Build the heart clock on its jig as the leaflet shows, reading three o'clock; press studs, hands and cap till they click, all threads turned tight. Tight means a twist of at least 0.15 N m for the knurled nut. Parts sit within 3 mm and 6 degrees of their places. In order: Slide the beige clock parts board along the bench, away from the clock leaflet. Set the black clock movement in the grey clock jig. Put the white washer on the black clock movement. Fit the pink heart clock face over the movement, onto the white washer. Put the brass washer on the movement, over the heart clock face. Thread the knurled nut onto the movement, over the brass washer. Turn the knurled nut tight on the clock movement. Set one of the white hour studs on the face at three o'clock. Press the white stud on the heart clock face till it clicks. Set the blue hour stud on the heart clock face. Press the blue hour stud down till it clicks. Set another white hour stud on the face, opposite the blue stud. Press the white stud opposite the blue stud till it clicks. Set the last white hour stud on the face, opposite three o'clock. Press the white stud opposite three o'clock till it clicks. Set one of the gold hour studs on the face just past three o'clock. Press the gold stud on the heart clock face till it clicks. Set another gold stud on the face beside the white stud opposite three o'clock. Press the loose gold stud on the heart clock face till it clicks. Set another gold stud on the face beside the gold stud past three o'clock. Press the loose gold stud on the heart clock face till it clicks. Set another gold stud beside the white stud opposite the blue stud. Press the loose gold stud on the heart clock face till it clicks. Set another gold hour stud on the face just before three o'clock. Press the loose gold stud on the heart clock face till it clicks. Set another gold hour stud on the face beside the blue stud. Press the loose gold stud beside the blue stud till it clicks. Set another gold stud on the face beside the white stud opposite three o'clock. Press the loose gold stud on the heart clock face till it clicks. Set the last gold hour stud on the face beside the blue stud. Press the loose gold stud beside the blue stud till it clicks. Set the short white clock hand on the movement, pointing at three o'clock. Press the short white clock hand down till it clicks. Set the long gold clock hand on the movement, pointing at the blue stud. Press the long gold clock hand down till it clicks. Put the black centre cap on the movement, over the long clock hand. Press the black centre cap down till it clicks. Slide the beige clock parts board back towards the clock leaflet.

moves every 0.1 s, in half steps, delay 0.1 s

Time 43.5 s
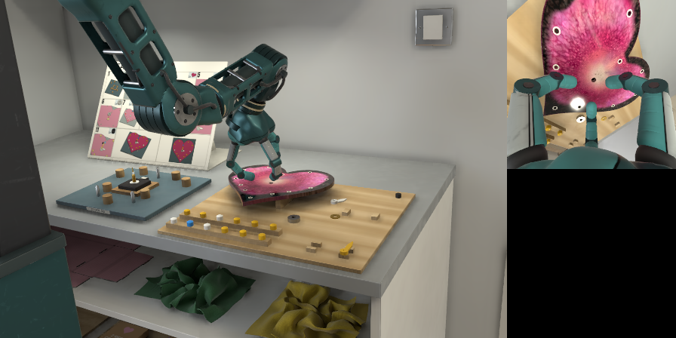C518 R500594530523596514597477495066t500457647i535520647m465520647e461542471

Rt500448487i548528488m452528488
Ri526515487m474515487
Rt500488493
Rt500496497
R500498500t500503503i499500500m501499500
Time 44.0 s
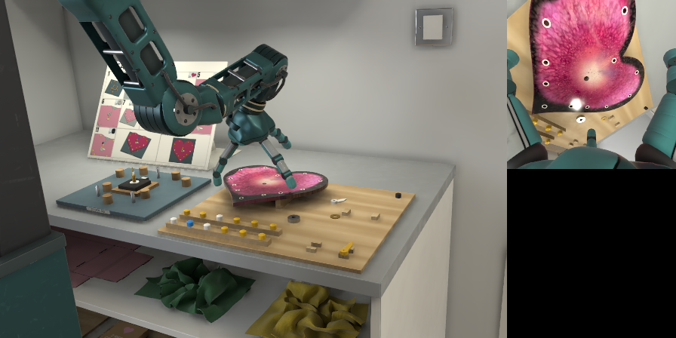C518 R500594530523596514597477495148t500393636i593554638m407554638e461542471

R509498511t500507506i495497503m505497503
R520500528499500503500
R517506534491504515500i495497503m504498503
R507512531481508526500t500502501i497498502m504498502
R497512518483510525500t500501500m502499501
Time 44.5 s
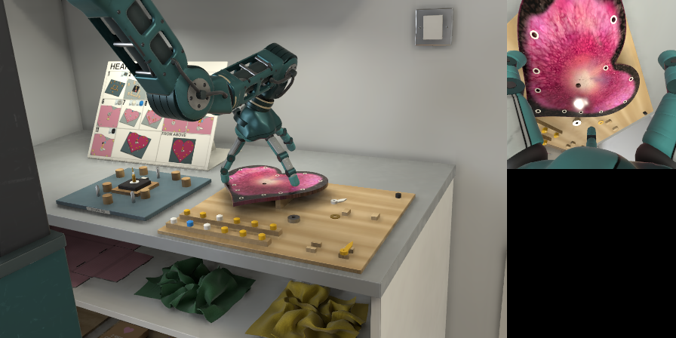C518 R502594535516598509599484494148t500399641i589551641m411551641e466537477

R479508485495506508500
R465508456508502490500t500499500
R468512456506500494500
R483518477495500510500
R498520497491500520500
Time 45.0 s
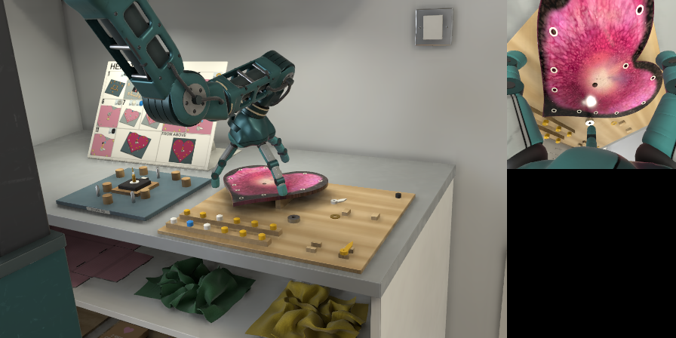C518 R496598530511599506599489491148t500398641i587551642m413550642e465539475

R505516504492500517500
R505508504495500510500
R500500500499500506500
hold
R498498497500500500500
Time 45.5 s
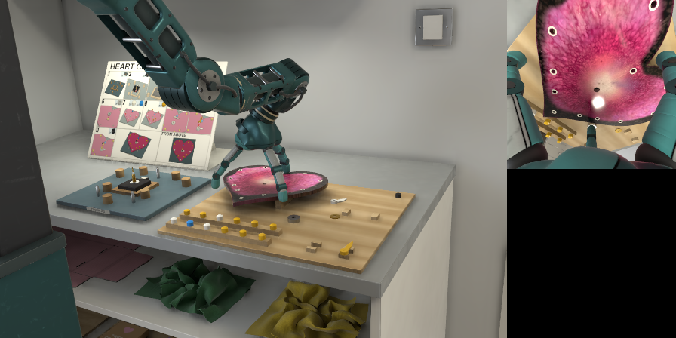C518 R497600530500600500600500491148t500398642i587550642m413550642e470534479

hold
hold
hold
hold
hold
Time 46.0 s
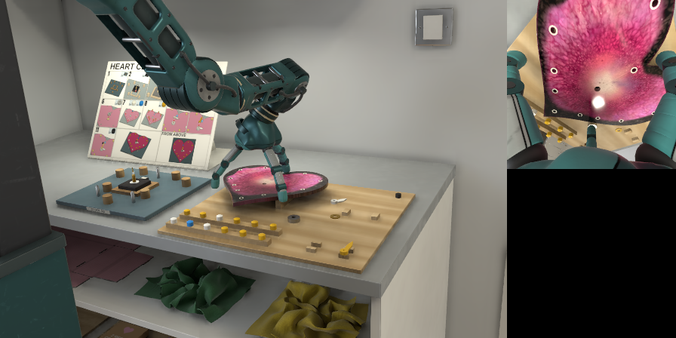C518 R497600530500600500600500491148t500398642i587550642m413550642e470534479

hold
hold
hold
Rt500504503i497498502m502499502
Rt500510507i492496506m507496506
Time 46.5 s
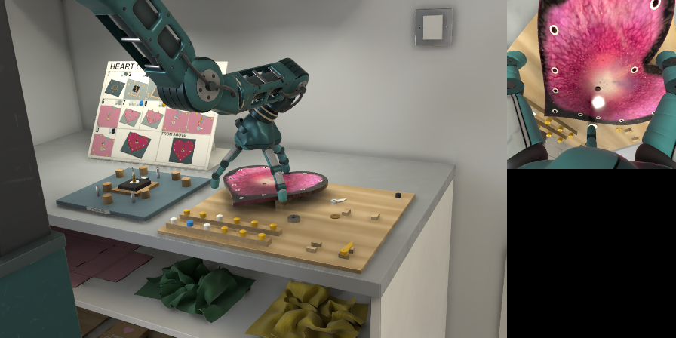C518 R497600530500600500600500491148t500399642i587550642m413550642e470534479

Rt500513508i490494508m510494508
Rt500512507i490494507m511494508
Rt500509505i502501499m510494506
Rt500497498i496498502m503499501
Rt500503500i486492506m512493504
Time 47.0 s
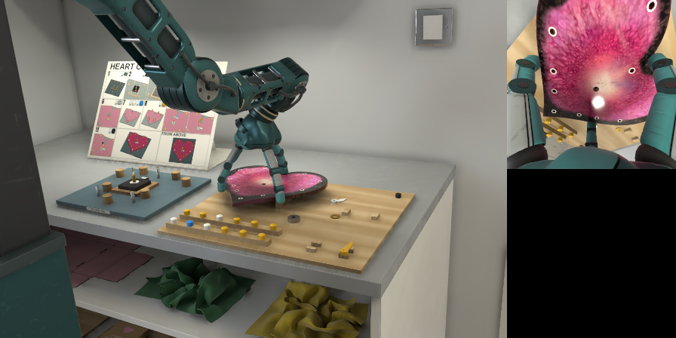C518 R497600530500600501600500491148t500413651i581547647m422545650e470534479

Rt500512502i473485509m523487506
Rt500519505i468481509m530483507
Ri468482509
Rt500515504
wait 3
R498496501503500489500
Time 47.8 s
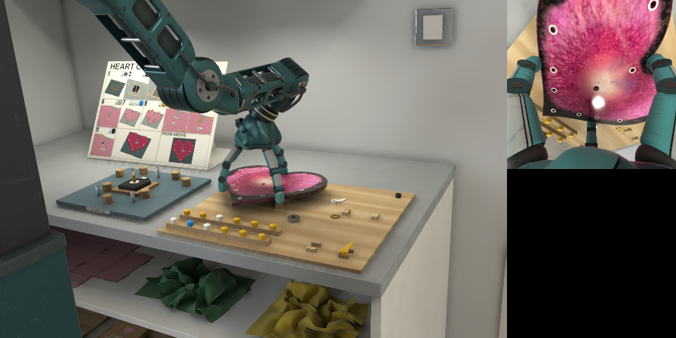C518 R497600530500600501600500491148t500415651i579546648m425543650e470534479

R498488501508500479500
R499474513507500477500
R500464531503500482500
R498462560496500498500
R490464582491500515500
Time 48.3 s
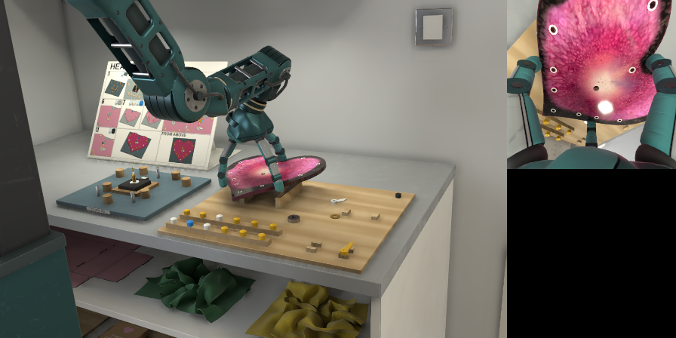C518 R497595533515599504599486491148t500415651i579546648m425543650e465538477

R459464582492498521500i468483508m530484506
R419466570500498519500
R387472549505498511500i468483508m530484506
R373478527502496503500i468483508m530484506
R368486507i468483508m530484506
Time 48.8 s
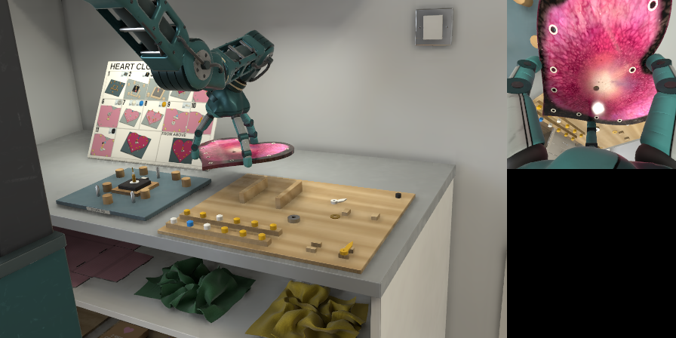C518 R481587552500600500600500492148t500415651i579546648m425543650e465528493

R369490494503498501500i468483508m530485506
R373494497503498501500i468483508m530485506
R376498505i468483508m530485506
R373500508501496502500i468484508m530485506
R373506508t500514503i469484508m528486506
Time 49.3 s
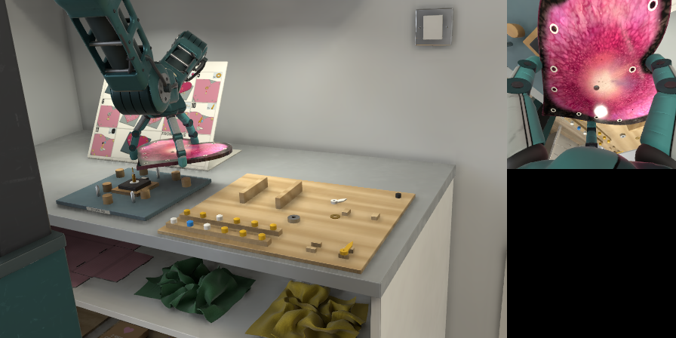C518 R441585553501600500600499495140t500420652i568539652m434538653e447536488

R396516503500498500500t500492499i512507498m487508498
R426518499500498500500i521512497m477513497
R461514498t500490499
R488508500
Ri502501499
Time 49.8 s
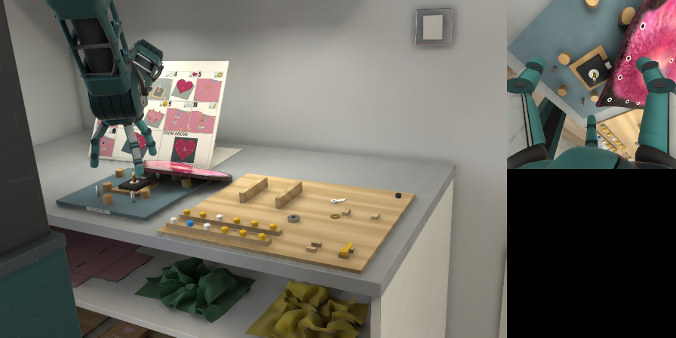C518 R420589554501600500600499497148t500417653i571541653m429541653e437537488

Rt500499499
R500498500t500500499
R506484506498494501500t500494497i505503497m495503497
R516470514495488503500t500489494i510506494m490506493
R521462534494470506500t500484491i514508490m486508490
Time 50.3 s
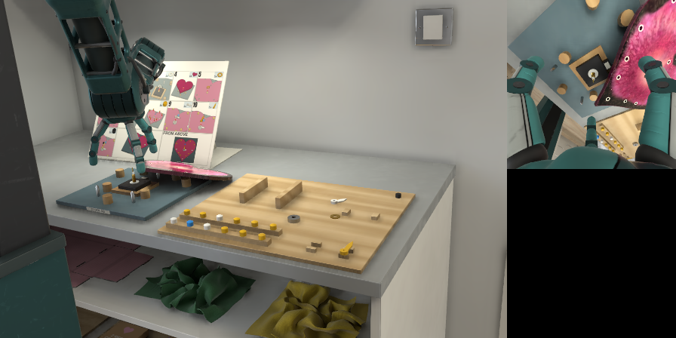C518 R420587555500600500600500499148t500416652i573542652m427542652e437537489

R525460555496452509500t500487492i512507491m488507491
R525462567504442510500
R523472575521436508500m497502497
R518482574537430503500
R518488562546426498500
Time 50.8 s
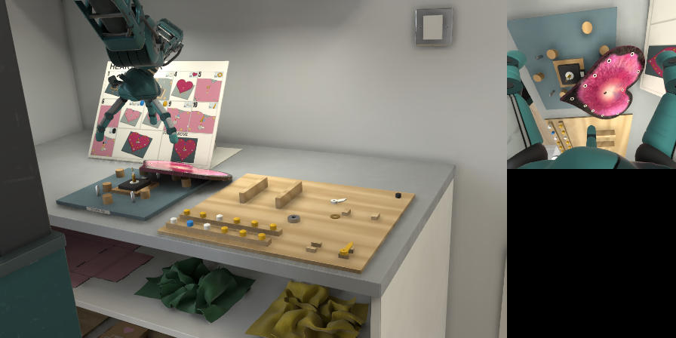C518 R427577572492600506587504549148t500398642i588551642m413551642e441518509

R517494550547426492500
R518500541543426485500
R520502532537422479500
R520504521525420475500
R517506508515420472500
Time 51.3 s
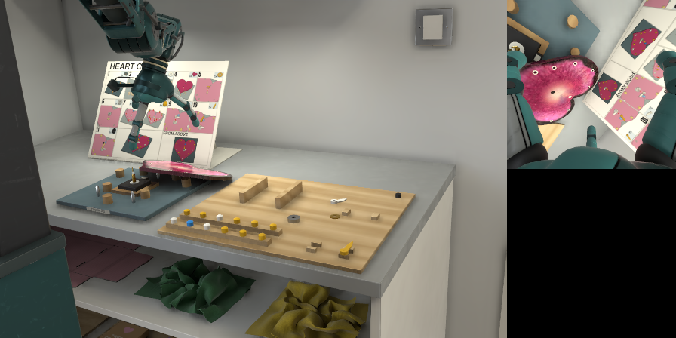C518 R432576584488593535540472588148t500398642i588551641m412551641e441512514

R515508493508418471500
R515510479499418472500
R516510469491418475500
R515512460485418479500
R514514454476418484500
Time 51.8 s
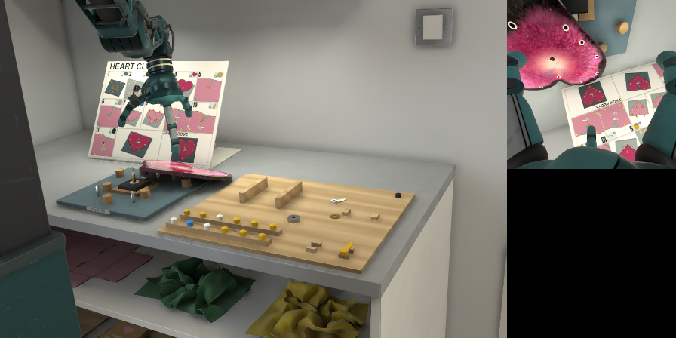C518 R437579580484595526452470583148t500398642i588551641m412551641e437511514

R512514450473418491500
R511514453475418497500
R511516460478416502500
R509516473485414510500
R511516488494416513500
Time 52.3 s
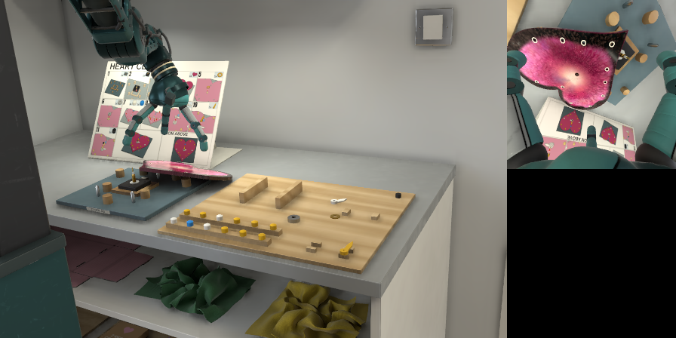C518 R440583567482598490405485526148t500398642i588551641m412551641e435514513

R513518501502416515500
R512520509508414516500
R512520511512416519500
R510520513513422520500
R510516508512438516500
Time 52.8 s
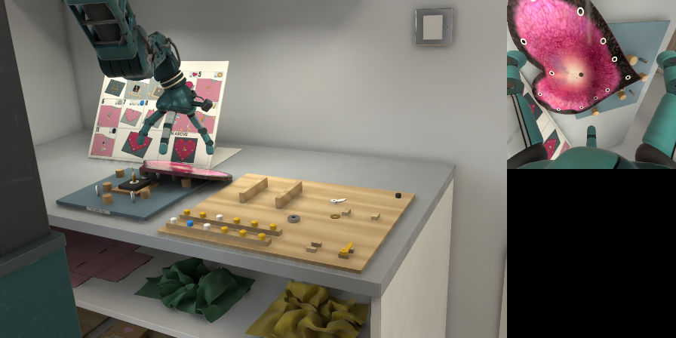C518 R443588568480596479418472450148t500398642i588551641m412551641e438522506

R508510505509456511500
R504506502506474506500
R501502502505486504500
R500502500502494503500
hold
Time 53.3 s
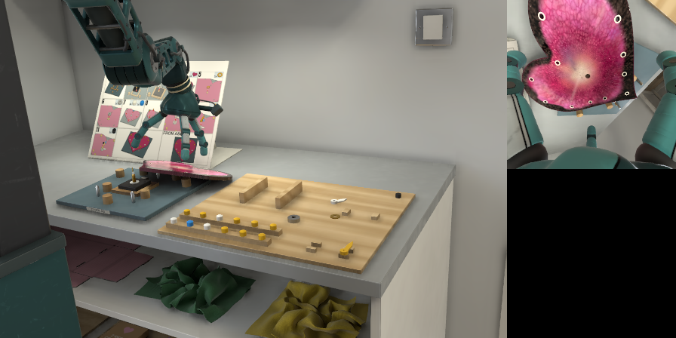C518 R444590569479595478440470426148t500398642i588551641m412551641e441525503

R502500499500500500500
hold
hold
hold
R497512495
R495526492
